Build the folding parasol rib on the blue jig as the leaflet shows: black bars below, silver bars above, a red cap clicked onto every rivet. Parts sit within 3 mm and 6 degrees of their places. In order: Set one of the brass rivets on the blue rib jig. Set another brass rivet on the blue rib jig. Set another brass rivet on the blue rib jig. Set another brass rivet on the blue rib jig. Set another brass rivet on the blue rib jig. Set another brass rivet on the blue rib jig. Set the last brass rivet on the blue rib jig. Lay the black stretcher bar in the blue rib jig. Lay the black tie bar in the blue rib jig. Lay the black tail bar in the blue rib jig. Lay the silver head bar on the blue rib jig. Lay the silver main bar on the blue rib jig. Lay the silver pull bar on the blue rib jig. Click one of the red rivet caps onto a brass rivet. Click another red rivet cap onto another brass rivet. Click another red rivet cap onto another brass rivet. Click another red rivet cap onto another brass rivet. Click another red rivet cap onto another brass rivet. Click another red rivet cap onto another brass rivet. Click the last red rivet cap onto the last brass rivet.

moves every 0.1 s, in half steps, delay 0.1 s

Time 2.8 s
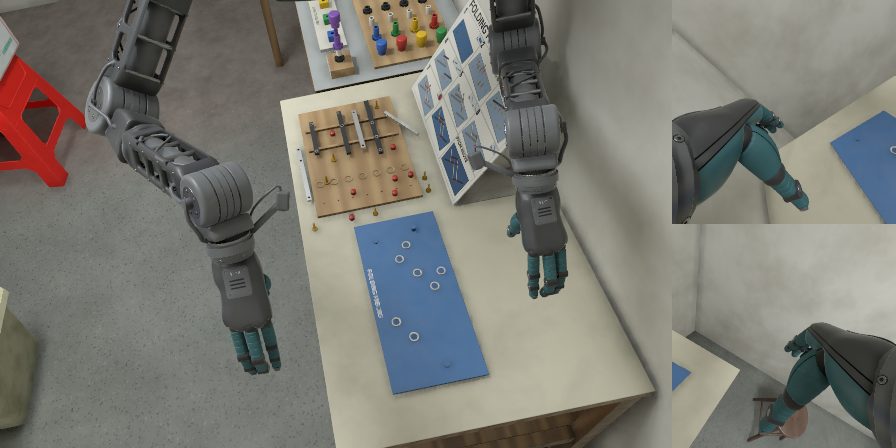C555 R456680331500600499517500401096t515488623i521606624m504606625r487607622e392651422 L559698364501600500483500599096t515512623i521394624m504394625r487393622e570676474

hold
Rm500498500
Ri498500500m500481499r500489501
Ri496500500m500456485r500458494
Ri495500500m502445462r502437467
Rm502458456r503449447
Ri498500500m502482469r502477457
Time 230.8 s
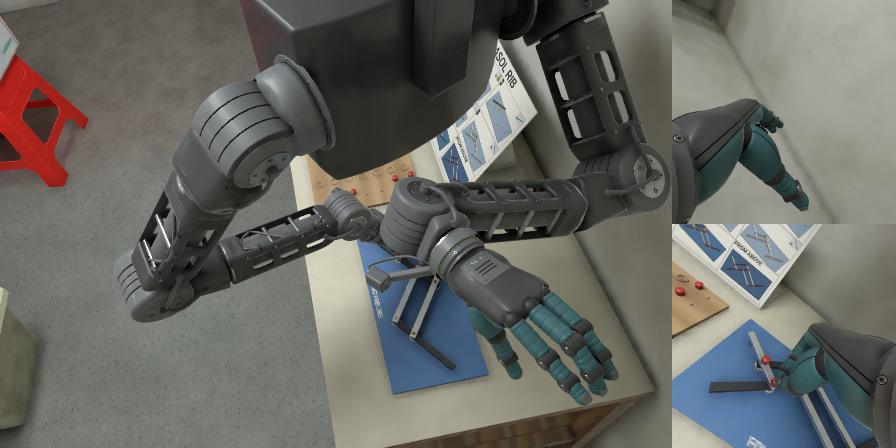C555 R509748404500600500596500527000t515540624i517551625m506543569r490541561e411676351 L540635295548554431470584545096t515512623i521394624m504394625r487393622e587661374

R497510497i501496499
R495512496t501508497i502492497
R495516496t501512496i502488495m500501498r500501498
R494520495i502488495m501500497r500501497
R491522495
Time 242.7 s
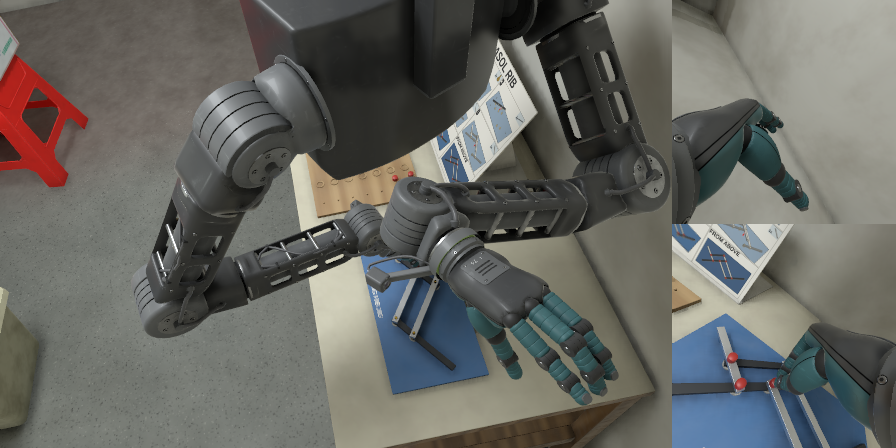C555 R518747394500600500596500527000t515540625i516553626m506543574r490540566e417679346 L540635295548554431470584545096t515512623i521394624m504394625r487393622e587661374

R501506498m500500497
R501506498m500500497r500500497
R500508500m500500497r500501498
R498510499r500501498
R496512499t500507498i501493498
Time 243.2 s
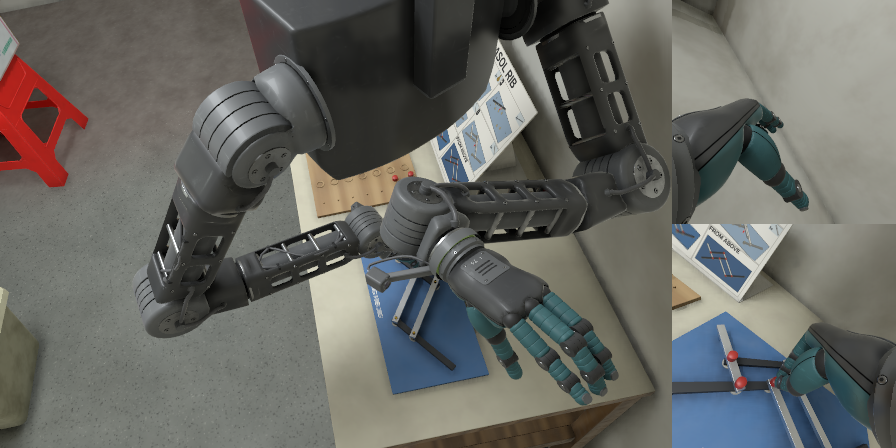C555 R518748394500600500596500527000t515540624i517551625m506543570r490540562e417680346 L540635295548554431470584545096t515512623i521394624m504394625r487393622e587661374

R494516498t501511496i502489496m500501498r500501499
R494518498t501512496i502488495m500500497r500501497
R493522496m500500497
R490522497m500500497
R490522497i502488496r500501498
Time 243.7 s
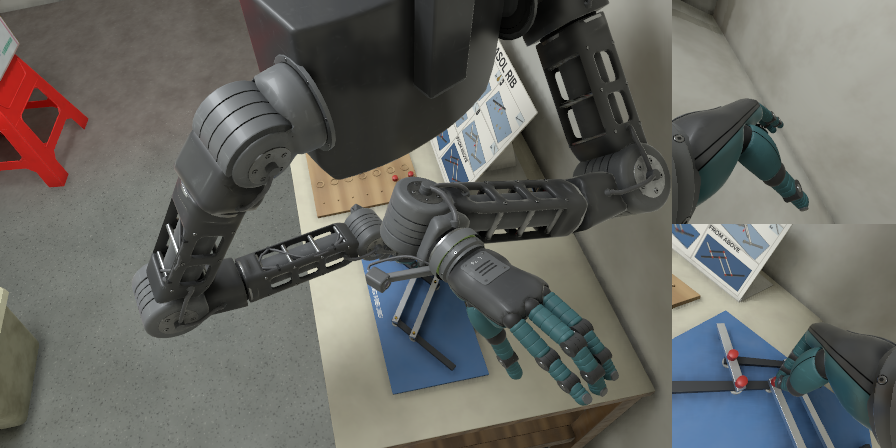C555 R518749394501600501596499527000t515541624i517551625m506544566r490542558e417679346 L540635295548554431470584545096t515512623i521394624m504394625r487393622e587661374

Rm500501498r500501498
R491524498
hold
Rt501510497i501491497
hold
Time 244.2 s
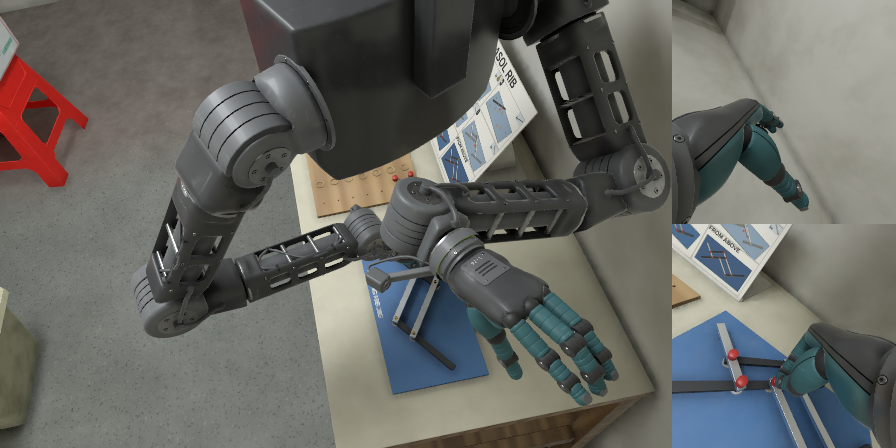C555 R518749394501600501596499527000t514540624i517550625m506545563r490543556e417679346 L540635295548554431470584545096t515512623i521394624m504394625r487393622e587661374

hold
Rt501509498i501494498m500500502r500499502
R493518496t502513496i502489496m500499503r500499503
R496510499t503518494i503485494r500499503
R497502500t502516495i502486495m500500502
R500494503t502513496i502489496
R500482506t502511496i502491497m500500502r500499501
R500470513500498500500t501501498i499504500m500499504r500499503
